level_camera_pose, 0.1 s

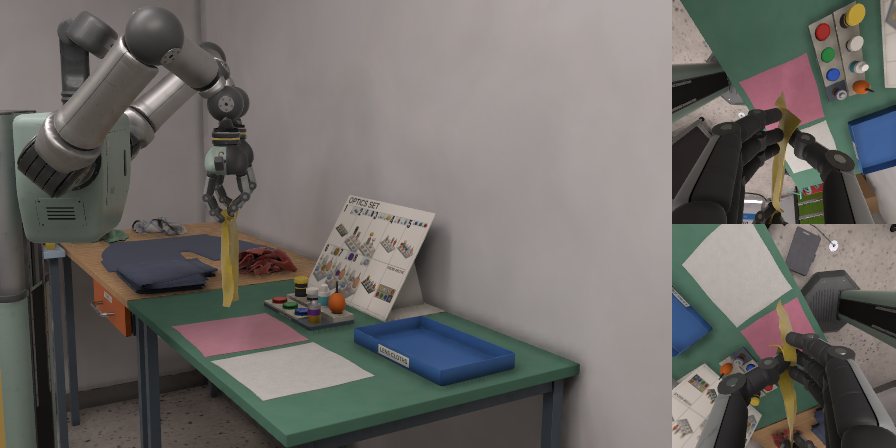R -233 256 1644, 0 100 1, -100 0 -4, 0, tips 0 -2 140, 23 11 147, 0 14 149, -23 11 146. L -241 257 1831, 1 100 -5, 100 -1 4, 0, tips 0 10 145, 23 -11 146, 0 -8 142, -23 -11 146. Base. Camera 566, 0 17 99, 100 0 0
R442564661500600501400500496000t500500500i500500500m500500500r500500500 L440564708501600495600499504000t500500500i500500500m500500500r500500500 B500500500

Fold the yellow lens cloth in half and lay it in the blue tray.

R443564660500600501400500495000t500503498m500488496r500499500 L441564707502600495600499505000t500494497m500510495
